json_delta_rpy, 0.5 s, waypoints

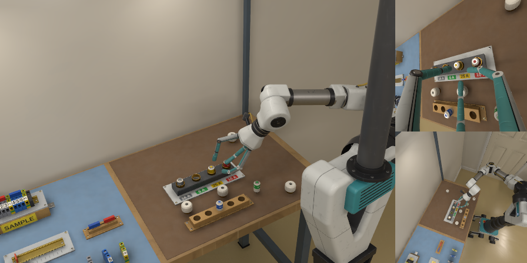R 548 -31 85, 45 36 -81, -60 -55 -58, 42, tips 0 -34 200, 22 12 201, -22 11 201. Base. Camera -414 663 1090, 69 -43 -59, -56 -83 -5

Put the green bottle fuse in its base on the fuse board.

{"arm": {"position": {"x": -106.7, "y": -66.7, "z": 1.4}, "rotation": {"roll": -1.7, "pitch": 4.9, "yaw": 22.7}, "thumb": {"thumb_x": 0.0, "thumb_y": 6.7, "thumb_z": -0.2}, "index": {"index_x": 2.0, "index_y": 1.9, "index_z": -1.1}, "middle": {"middle_x": -1.9, "middle_y": 2.7, "middle_z": -1.1}}, "base": {"forward": 0.1, "left": 0.1, "turn_left": 0.0}}
